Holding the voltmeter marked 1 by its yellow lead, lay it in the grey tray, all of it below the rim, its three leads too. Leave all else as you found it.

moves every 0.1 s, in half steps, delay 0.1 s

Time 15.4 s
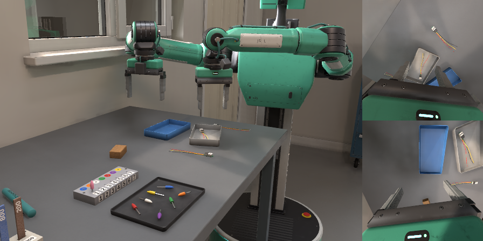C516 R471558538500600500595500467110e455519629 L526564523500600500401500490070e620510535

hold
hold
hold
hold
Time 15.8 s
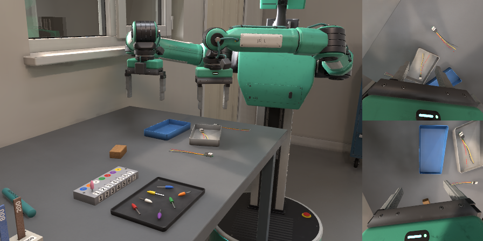C516 R471558538500600500595500467110e455519629 L526564523500600500401500490070e620510535

done
